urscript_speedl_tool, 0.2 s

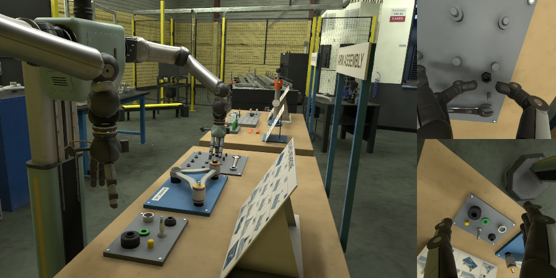R -254 350 814, -1 100 0, -47 -1 88, 126, tips 0 -75 145, 23 74 147, 0 74 147, -23 74 147. L 62 477 1633, -1 100 1, 16 -1 99, 29, tips 0 24 129, 23 -102 129, 0 -23 130, -23 -103 129. Base. Camera 499, 1 24 97, 100 -3 0

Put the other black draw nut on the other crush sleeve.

speedl(in_tool([0.000, 0.000, 0.000, 0.00, 0.00, 0.00]), a=5) # right
rq_move(0) # right
set_thumb([0.000, 0.000, 0.000]) # right
set_index([0.000, 0.000, 0.000]) # right
set_middle([0.000, 0.000, 0.000]) # right
set_ring([0.000, 0.000, 0.000]) # right
speedl(in_tool([0.008, -0.007, 0.059, 0.00, 0.00, 0.00]), a=5) # left
rq_move(197) # left
set_thumb([0.000, 0.000, 0.000]) # left
set_index([0.000, 0.000, 0.000]) # left
set_middle([0.000, 0.000, 0.000]) # left
set_ring([0.000, 0.000, 0.000]) # left
set_base([0.000, 0.000, 0.00])
